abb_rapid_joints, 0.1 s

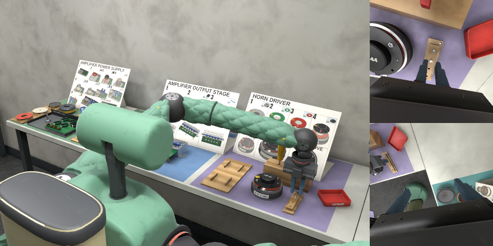R joints 155 65 -132 102 -64 103 -150, 644 -513 336, 0 0 -100, 0 -100 0, 110. L joints 104 5 -100 86 -76 82 -98, 738 -235 54, 0 0 -100, 5 -100 0, 19. Torso joints 452. Camera -435 -539 828, 75 52 -40, 57 -82 0
T_ROB_R: MoveAbsJ [154.6,65.1,-132.1,101.9,-63.6,103.3,-149.6], vmax, fine, tool0;
T_ROB_R: g_MoveTo 110.0;
T_ROB_L: MoveAbsJ [103.6,4.7,-99.7,85.6,-76.1,82.4,-98.2], vmax, fine, tool0;
T_ROB_L: g_MoveTo 19.0;
Set_torso [452.1];

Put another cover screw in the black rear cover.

T_ROB_L: MoveAbsJ [103.4,4.7,-99.8,85.7,-76.3,82.2,-98.2], vmax, fine, tool0;
